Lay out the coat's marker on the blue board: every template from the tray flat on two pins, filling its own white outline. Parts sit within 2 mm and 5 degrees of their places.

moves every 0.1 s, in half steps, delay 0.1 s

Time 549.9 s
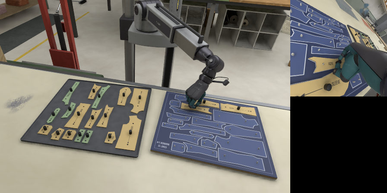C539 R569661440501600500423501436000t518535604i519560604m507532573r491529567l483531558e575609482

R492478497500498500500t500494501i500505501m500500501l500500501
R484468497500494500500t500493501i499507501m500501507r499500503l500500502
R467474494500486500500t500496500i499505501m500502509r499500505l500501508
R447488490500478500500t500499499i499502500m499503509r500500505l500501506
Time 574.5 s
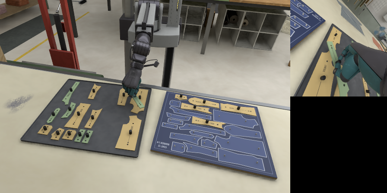C539 R497652446499600500468500405000t518535604i519559604m507532573r492529567l483530559e504601498

R612500469502458496500
R612500469502458498500
R612500469500458498500
R610502469500460498500
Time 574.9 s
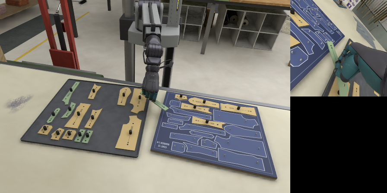C539 R520652440499600501496501400000t518535604i519559604m507532573r492529567l483530559e516600492

R610500469500460498500
R608500470500460498500
R602500472500460498500
R594502475502464498500
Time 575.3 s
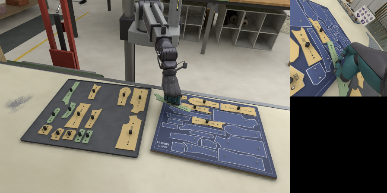C539 R543652434498600501525501403000t518535604i519559604m507532573r492529567l483530559e529601484

R577506478502470496500
R559512481500478496500
R539520487500484498500
R523524492500490498500
